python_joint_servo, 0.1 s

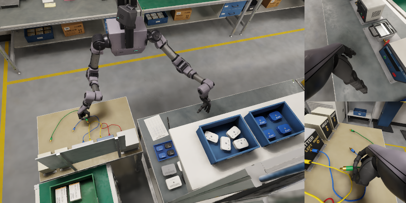R joints 2 18 110 -8 -94 107, 467 -431 81, 45 18 -88, -9 -96 -25, 0, tips 15 38 108, 21 52 109, 5 45 63, -12 43 56, -28 40 51. L joints 45 37 61 -162 89 -92, 644 511 183, 43 -35 -83, 9 -90 42, 96, tips 15 12 123, 26 -106 124, 5 -106 125, -16 -106 122, -40 -102 103. Torso joints 442. Base. Camera 1245 -206 1561, -48 20 -85, 25 96 9
right.servo_j([0.041, 0.318, 1.921, -0.147, -1.648, 1.867])
right.gripper.move(0.000)
right.move_thumb(0.015, 0.038, 0.108)
right.move_index(0.021, 0.052, 0.109)
right.move_middle(0.005, 0.045, 0.063)
right.move_ring(-0.012, 0.043, 0.056)
right.move_little(-0.028, 0.040, 0.051)
left.servo_j([0.785, 0.652, 1.068, -2.827, 1.557, -1.602])
left.gripper.move(0.096)
left.move_thumb(0.015, 0.012, 0.123)
left.move_index(0.026, -0.106, 0.124)
left.move_middle(0.005, -0.106, 0.125)
left.move_ring(-0.016, -0.106, 0.122)
left.move_little(-0.040, -0.102, 0.103)
torso.move(0.442)
base.move(0.000, 0.000, 0.000)

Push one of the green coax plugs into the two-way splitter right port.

right.servo_j([0.158, 0.343, 1.750, -0.135, -1.641, 1.899])
right.move_thumb(0.018, 0.054, 0.099)
right.move_index(0.020, 0.037, 0.099)
right.move_middle(0.005, 0.044, 0.063)
right.move_little(-0.027, 0.040, 0.051)
left.servo_j([0.784, 0.653, 1.068, -2.826, 1.558, -1.602])
left.move_index(0.026, -0.105, 0.124)
